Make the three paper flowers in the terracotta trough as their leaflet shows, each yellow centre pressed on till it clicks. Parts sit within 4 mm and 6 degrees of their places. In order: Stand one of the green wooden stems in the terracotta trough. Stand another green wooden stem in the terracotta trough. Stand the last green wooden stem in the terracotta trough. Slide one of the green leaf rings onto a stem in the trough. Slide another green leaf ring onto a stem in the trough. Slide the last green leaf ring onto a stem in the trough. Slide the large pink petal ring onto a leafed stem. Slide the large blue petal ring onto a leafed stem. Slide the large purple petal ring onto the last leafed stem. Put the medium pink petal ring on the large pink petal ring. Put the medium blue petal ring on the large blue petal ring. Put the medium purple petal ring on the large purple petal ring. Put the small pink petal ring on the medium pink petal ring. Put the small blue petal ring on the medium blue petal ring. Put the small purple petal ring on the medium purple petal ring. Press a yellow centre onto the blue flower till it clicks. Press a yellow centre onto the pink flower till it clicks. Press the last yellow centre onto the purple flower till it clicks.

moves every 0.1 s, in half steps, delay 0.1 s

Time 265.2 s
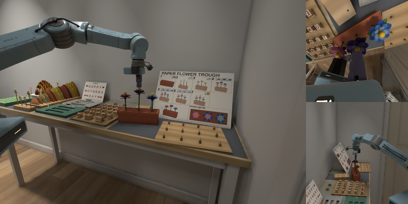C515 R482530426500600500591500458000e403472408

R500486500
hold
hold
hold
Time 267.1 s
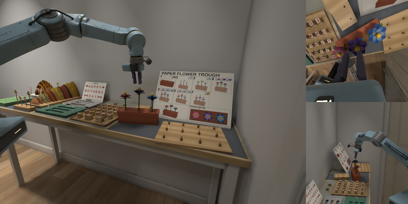C515 R482525426509598519591500459019e398463405

R500500487531498487500e485470487
R499502486531500487500e487470484
R499500486530500486500
R500500484529500487500
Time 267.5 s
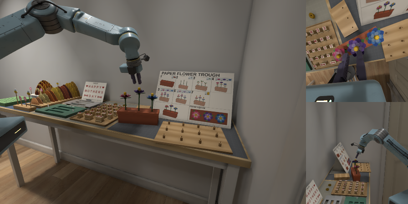C515 R482525424518589541591500459019e395456402

R500502487523498491500
R501500493515498494500
R501500496508500496500
R500500497504500498500
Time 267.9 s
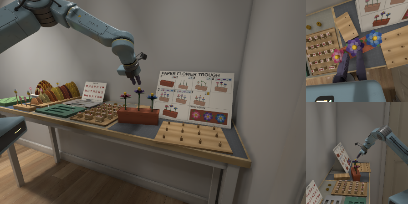C515 R482525422523581554592500460019e395452398

hold
R500500500501500498500
hold
hold
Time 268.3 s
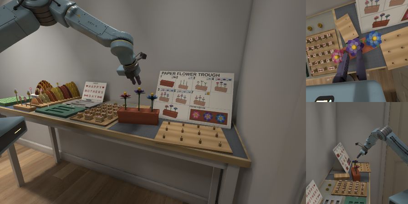C515 R482525421525580555592500460019e395452397

hold
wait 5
R507510514502500501500
R513518529
R513522529
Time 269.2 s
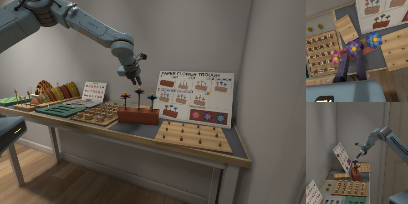C515 R483527424524580556592500460019e397454399

R507520516
R502516507
R497514503
R496508502
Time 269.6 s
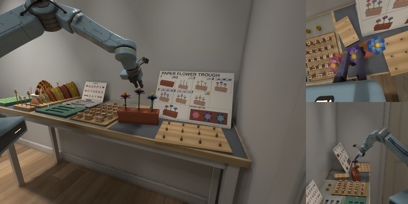C515 R484531427524579556592500460019e398457400

hold
hold
hold
hold
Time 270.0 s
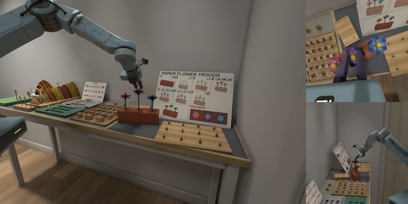C515 R484531427524579556592500460019e398457400

hold
R500498500
hold
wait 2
R500500500500500500481
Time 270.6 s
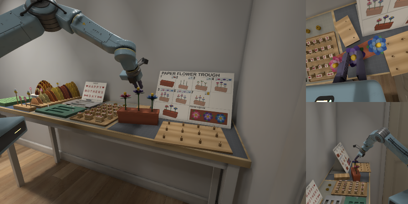C515 R484531427524579556592500460019e398457400

hold
hold
hold
hold
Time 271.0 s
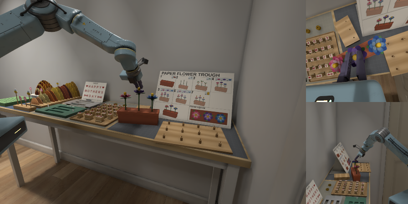C515 R484531427524579556592500460013e398457400

hold
hold
hold
R500496500
R500492500
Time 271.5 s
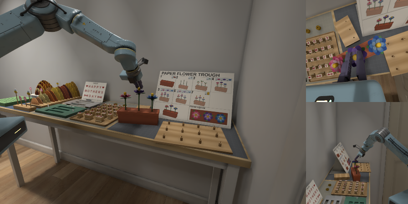C515 R484531427524579556592500460012e398457400

hold
hold
hold
R497500497
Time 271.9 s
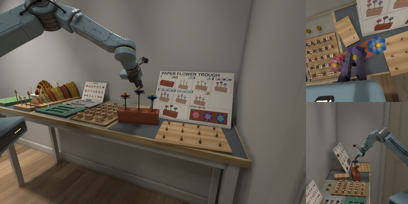C515 R484530427524579556592500460012e397456400

R494502498
R496504499
R500504500
hold
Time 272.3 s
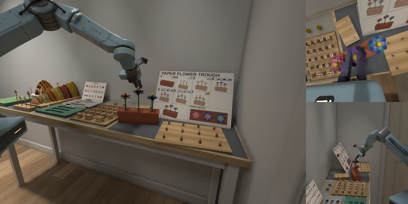C515 R483531427524579556592500460012e397456400

hold
hold
R500502500500502500510
R500502500500502500506
hold
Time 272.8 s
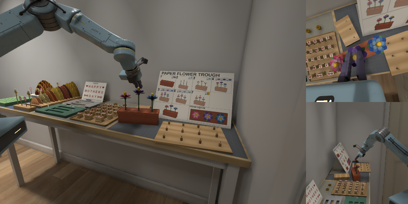C515 R483531427525579556591500459018e397456400

R500500500
hold
R501494498
R504486498
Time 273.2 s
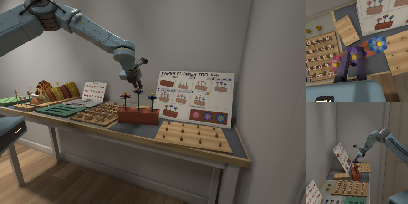C515 R483531427525579555591500459018e397456400

R503472500
R500460500
R500468500
R500488500
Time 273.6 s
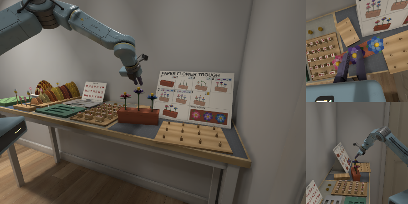C515 R483524426525579555591500459018e396453398

hold
hold
R499500502507498498482
R499502502512498495500
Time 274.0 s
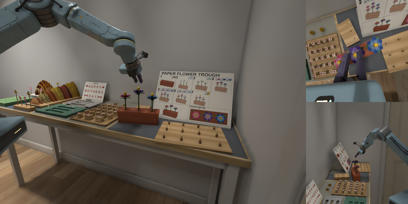C515 R483524426525579556591500459018e396453398

R500502500520500491500
R499502504527500489500
R499504504531500487500
R499504504533500485500e513500485
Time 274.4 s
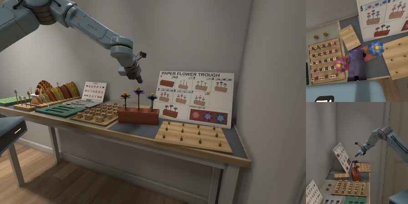C515 R483524427530566569592500460000e398451394

R497502503533500485500
R497502503533500485500
R497500503534500487500
R497502503534500487500
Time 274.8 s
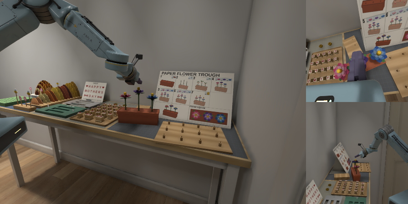C515 R483525428536544582591500460000e402452390

R497502503533500485500
R499502502533500485500
R497500500531500487500
R498500499527500489500
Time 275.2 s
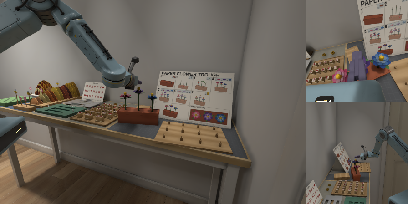C515 R482525429540518590591500459000e409456385

R497500500518500491500
R499502502508500496500
R499500502504500498500
R500500500503500500500
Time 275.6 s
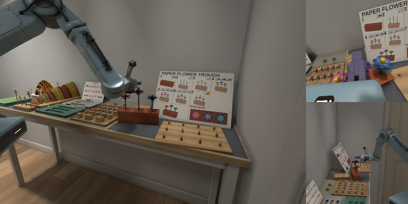C515 R482525429541506591591500459000e412458384

hold
R500500500
R500500500501500498500
hold
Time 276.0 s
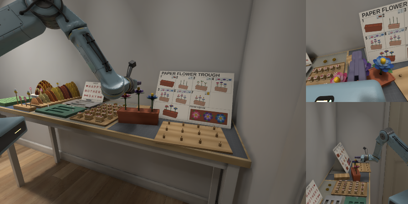C515 R482525429541505591591500459000e412458383

R500500500503500500500
hold
R500502500501500498500
R500502500501500498500
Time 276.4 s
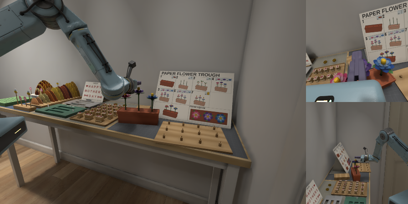C515 R482525429541503591591500459000e412459383

R500500500
hold
hold
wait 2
R500506500
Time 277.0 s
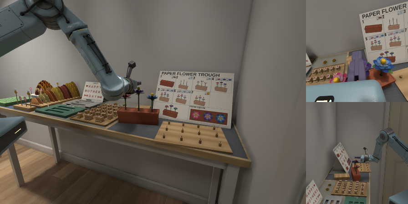C515 R482525429541503591591500459000e413459383

R499510502
R500512500
R500508500
R500506500
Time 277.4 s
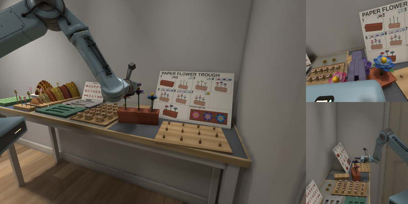C515 R482527429541503591591500459000e414460383

R500504500
hold
R500500500
hold
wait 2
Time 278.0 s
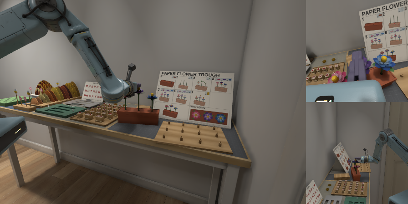C515 R482528429541503591591500459000e414460383

R500502500
R500504500
R500504500
hold
hold
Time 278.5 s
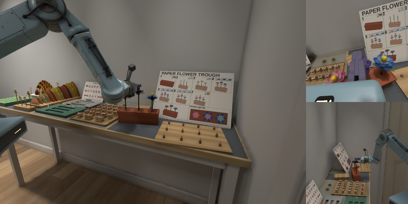C515 R482528429541502591591500459000e414461383

hold
R500502500
R500504500
hold
hold
hold
hold
R500506500
hold
hold
hold
hold
R500508500
hold
hold
hold
hold
R500510500
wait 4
R500512500
hold
hold
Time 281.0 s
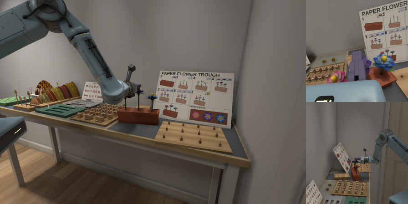C515 R482528429541501591591499459000e415461383

hold
hold
R500514500
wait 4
R500516500
hold
hold
hold
R500518497
hold
hold
hold
